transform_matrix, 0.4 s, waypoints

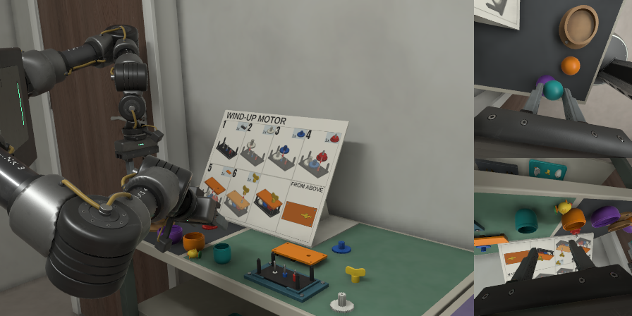R 514 -70 880, 45 67 -59, -83 56 0, 61. L 370 285 894, 0 0 -100, -86 -50 0, 38. Camera 404 -1105 1271, 17 96 -23, 98 -18 -6
right matrix: -0.331 -0.829 0.451 0.514 -0.492 0.559 0.668 -0.070 -0.806 -0.001 -0.593 0.880; gripper: 0.061
left matrix: 0.503 -0.864 0.003 0.370 -0.864 -0.503 -0.002 0.285 0.003 -0.002 -1.000 0.894; gripper: 0.038

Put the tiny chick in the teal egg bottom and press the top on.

right matrix: -0.369 -0.908 0.198 0.499 -0.805 0.418 0.421 -0.045 -0.466 -0.004 -0.885 0.887; gripper: 0.065
left matrix: 0.503 -0.864 0.003 0.370 -0.864 -0.503 -0.003 0.285 0.004 -0.001 -1.000 0.894; gripper: 0.032
